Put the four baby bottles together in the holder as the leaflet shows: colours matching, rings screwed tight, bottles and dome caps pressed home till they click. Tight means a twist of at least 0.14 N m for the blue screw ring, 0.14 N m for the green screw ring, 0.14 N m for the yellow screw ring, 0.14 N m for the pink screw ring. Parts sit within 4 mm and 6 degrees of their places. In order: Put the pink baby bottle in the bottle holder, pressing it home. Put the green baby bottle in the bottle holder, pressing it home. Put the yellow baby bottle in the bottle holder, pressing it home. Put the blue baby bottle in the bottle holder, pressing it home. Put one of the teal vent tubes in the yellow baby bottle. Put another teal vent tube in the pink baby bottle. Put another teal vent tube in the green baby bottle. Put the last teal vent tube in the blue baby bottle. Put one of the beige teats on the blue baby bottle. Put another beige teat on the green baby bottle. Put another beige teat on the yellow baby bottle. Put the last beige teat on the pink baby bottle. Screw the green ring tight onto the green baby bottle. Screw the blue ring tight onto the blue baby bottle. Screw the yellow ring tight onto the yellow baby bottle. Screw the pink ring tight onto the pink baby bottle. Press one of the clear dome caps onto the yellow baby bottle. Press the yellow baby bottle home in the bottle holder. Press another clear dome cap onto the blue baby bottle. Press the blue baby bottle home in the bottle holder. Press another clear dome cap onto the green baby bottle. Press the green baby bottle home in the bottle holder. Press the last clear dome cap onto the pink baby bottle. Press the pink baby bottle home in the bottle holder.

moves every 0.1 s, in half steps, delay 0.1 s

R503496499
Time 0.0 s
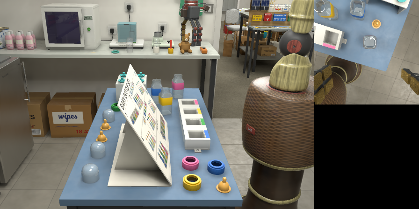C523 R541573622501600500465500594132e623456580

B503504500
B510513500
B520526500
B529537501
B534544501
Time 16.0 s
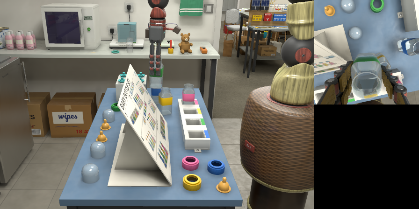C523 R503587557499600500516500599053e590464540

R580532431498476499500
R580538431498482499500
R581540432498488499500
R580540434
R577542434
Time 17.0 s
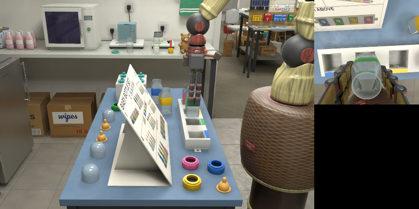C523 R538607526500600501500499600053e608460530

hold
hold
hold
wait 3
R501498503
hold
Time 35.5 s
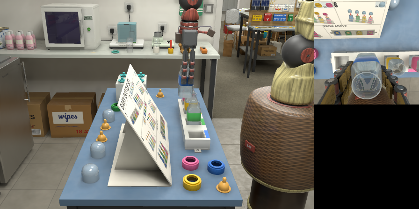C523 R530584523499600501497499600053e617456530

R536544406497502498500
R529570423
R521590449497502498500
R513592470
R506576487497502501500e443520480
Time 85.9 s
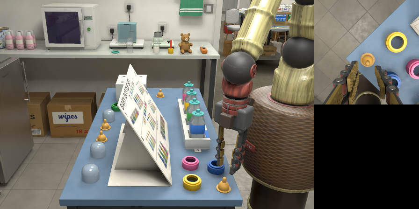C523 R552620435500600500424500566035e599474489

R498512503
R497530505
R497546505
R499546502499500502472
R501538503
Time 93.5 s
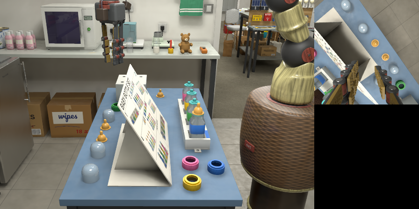C523 R461563506501600500416501554034e564477521

R466606503501490503500
R480610501
R486614500
R490616500
R494616501
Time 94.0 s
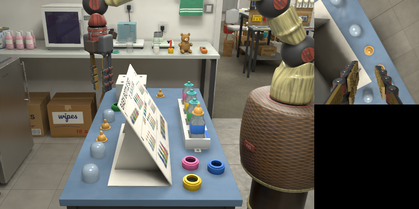C523 R451590507501600500411501546034e551491520

R497608501
R503600499
R503576499
R506552499
R503524499
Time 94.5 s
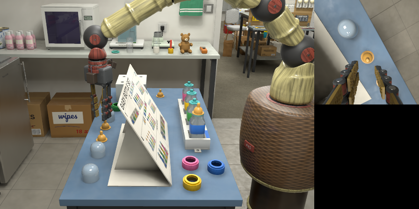C523 R450616507501600500411501546034e544502519

hold
hold
hold
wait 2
R504496498
hold
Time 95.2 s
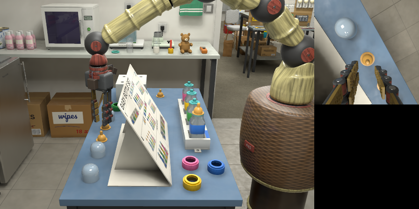C523 R450620507500600500411500546034e544503519

R504496498
hold
hold
R498512499
R495528497
R497544498
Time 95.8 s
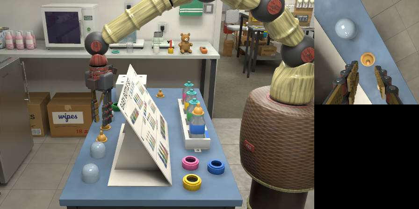C523 R450620507500600500411500546034e543503519

R497546498499500502473
R502540501
R503526499
R503510499502500501500
R503502499
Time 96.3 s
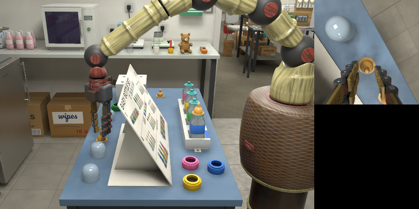C523 R449631506500600499411500546031e540509519

hold
hold
hold
hold
R503496499500500500497
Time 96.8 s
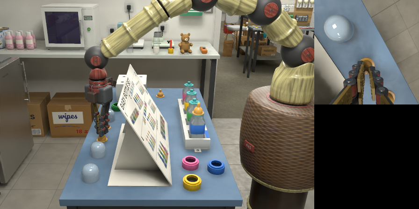C523 R449632506500600500411500546009e540510518

hold
hold
R502476501
R502452501
R502416501
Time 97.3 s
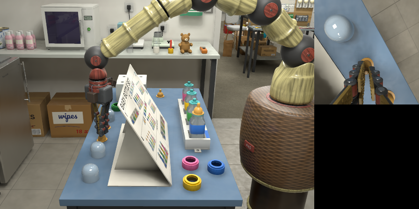C523 R449631506500600500411500546008e540510518

R507398500
R507382500
R510380500
R512378501
R515378503
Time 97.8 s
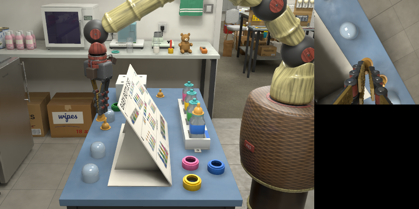C523 R450607506499600500411499546007e547497519

R521378505
R525378505
R531382507498506499500
R538384509500512500500
R551390511501520498500
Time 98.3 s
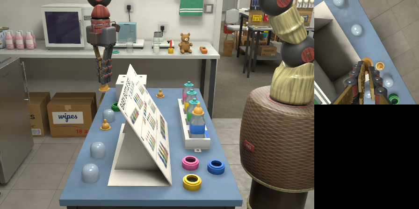C523 R455578507499600500412499547007e557484521

R562396512501522498500
R578408518499524497500
R593426521499524497500
R605452524499526497500
R612478524500526500500
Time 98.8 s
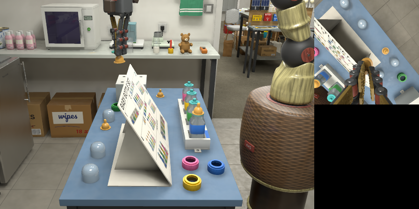C523 R471555511499600500422500563007e575469524

R615502527501526498500
R617514528501524498500
R615522527499524497500
R615526527499526497500
R614530525499526497500
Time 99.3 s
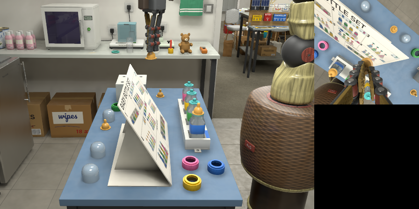C523 R499555517499600500437499578007e600458528

R612536524499524497500
R605546524501524498500
R599558522501524498500
R588572520501524498500
R576582516499524497500
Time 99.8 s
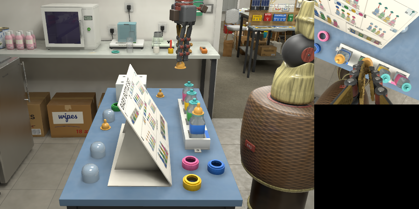C523 R526566523499600500456499590007e621454530

R559590514499524497500
R539590510498522499500
R520574506500516500500
R509552504
R503524502
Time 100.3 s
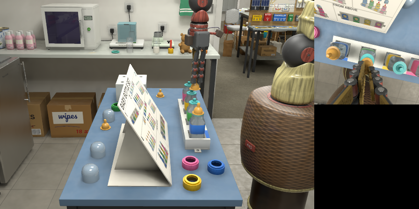C523 R538588526500600500473500596007e622456530

hold
R503496502
R503496502500502500500
hold
hold
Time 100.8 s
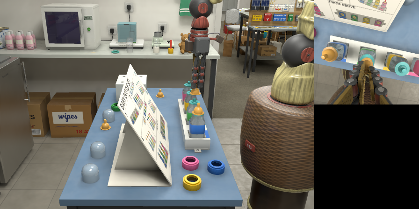C523 R539591526500600500474500597007e620457530

hold
hold
hold
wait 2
R501514503
R502528504
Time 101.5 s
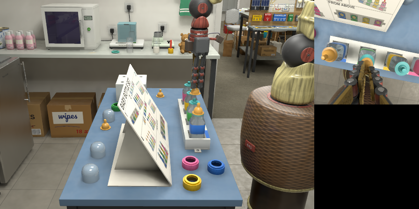C523 R539591526500600500475500597007e620457530

R502534504
R501526503
R502518501
R504512501
R503506499
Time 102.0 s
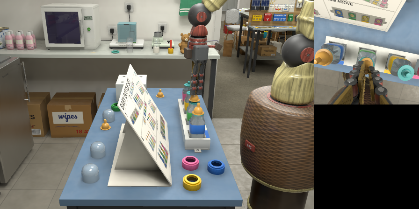C523 R538599527500600500475500597007e615458530

hold
R502500501
hold
hold
R502500501500500500517
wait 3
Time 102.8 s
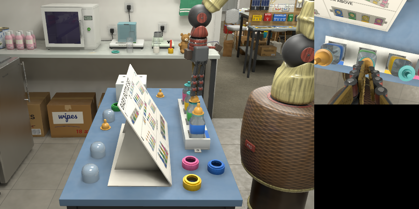C523 R539599526500600500475500597007e615459530

hold
R503496502
hold
hold
hold
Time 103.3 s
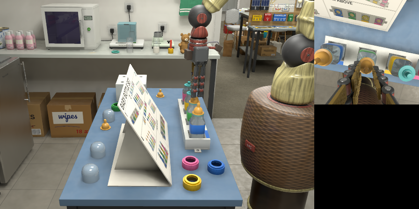C523 R539599527500600500475500597024e615459530

R502478501
R499456502500500500510
R482430502
R462418503
R436418504
